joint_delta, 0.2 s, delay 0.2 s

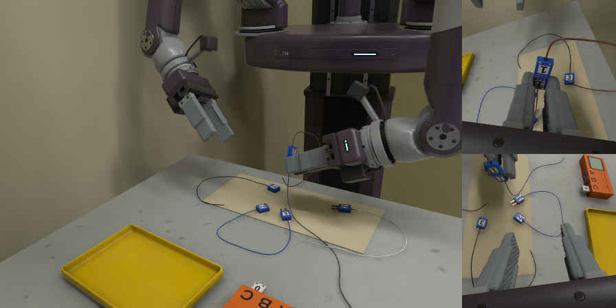R joints 20 8 71 85 82 50 -11, 412 -138 136, 34 68 -65, 91 -7 41, 50. L joints 3 62 16 101 -96 -66 151, 393 4 85, -4 -91 -41, -86 24 -45, 15. Torso joints 774. Camera 924 159 356, -81 -43 -41, -44 89 -6

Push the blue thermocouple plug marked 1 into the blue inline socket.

R503504498496498498501500 L415368512597579740463485
